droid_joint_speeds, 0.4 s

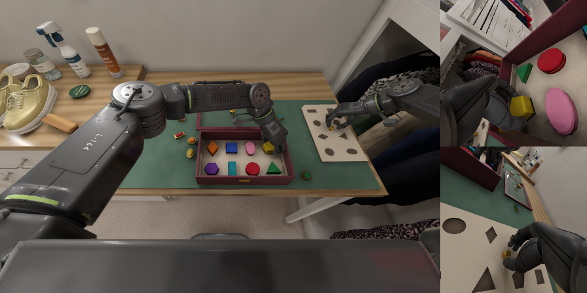R joints 88 64 -112 61 142 -59 -85, 533 -441 45, 0 1 -100, 48 88 0, 21, tips 13 23 104, 20 56 105, 5 56 105, -8 34 56, -18 33 50. L joints 81 -3 -100 66 123 -58 -92, 436 -181 50, 15 -20 -97, 80 60 0, 36, tips 13 -13 104, 20 -62 105, 5 -61 105, -8 -36 47, -18 -35 43. Torso joints 742. Base. Head 0 57. Camera 124 -3 538, 54 0 -84, 0 -100 0

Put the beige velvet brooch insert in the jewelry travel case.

[-0.03, -0.01, 0.00, -0.01, 0.01, 0.03, -0.01, 0.88, 0.000, 0.009, 0.000, 0.000, -0.012, 0.000, 0.000, -0.013, 0.000, 0.000, 0.000, 0.000, 0.000, 0.000, 0.000, -0.12, 0.00, 0.12, -0.04, -0.18, -0.06, 0.02, 0.74, 0.000, 0.000, 0.000, 0.000, 0.000, 0.000, 0.000, 0.000, 0.000, 0.000, 0.000, 0.000, 0.000, 0.000, 0.000, -0.001, 0.000, 0.000, 0.000, 0.00, 0.00]
